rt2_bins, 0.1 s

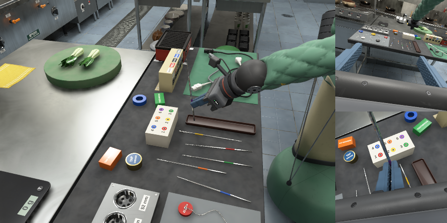R 511 -710 176, -18 -72 -67, -98 20 5, 4. L 751 104 322, 2 -99 -11, -100 -2 -1, 110. Camera 1167 -629 677, -75 -20 -63, -25 97 -1

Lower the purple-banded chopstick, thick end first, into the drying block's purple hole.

0 126 126 129 127 127 125 255 128 128 128 128 128 128 0
